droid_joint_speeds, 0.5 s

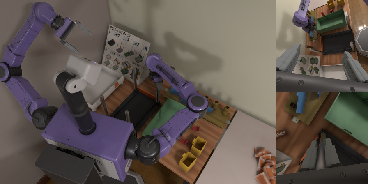R joints 96 35 89 91 -53 -119 -21, 548 -152 190, 7 -14 -99, -89 -46 0, 18. L joints 137 62 91 95 110 109 -112, 403 187 547, 12 -70 -71, -73 42 -54, 94. Torso joints 703. Base. Camera -278 -378 1186, 58 26 -77, 35 -94 -5

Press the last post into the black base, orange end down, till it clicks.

[0.01, 0.00, -0.01, 0.00, 0.01, 0.00, 0.00, 1.00, 0.00, 0.01, 0.00, 0.01, 0.00, 0.00, 0.00, 0.00, 0.002, 0.000, 0.000, 0.000]
